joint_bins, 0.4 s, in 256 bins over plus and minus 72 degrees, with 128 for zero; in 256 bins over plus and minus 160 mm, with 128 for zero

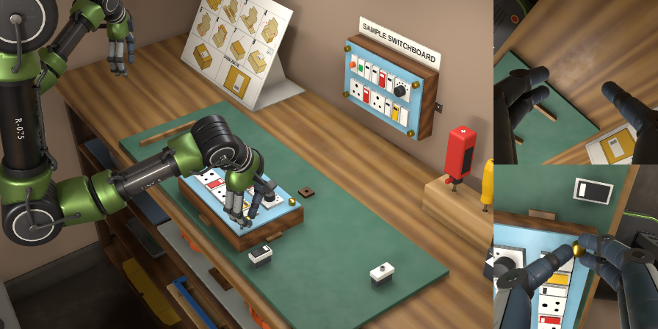R joints 15 -15 120 19 -70 149, 417 -277 98, 0 -1 -100, -97 -26 0, 5, tips 0 -11 144, 12 11 146, -12 10 146. L joints 19 -2 119 -15 -80 -159, 461 386 166, 0 0 -100, 73 69 0, 56, tips 0 37 146, 12 -36 146, -12 -36 147. Torso joints 739. Base. Camera -131 -1194 1006, 42 69 -59, 83 -55 -6

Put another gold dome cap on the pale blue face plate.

127 127 129 127 129 129 0 128 128 128 128 128 128 128 128 128 128 128 128 128 128 128 114 128 128 128 128 128 128 128 128 128 128 128 128 128
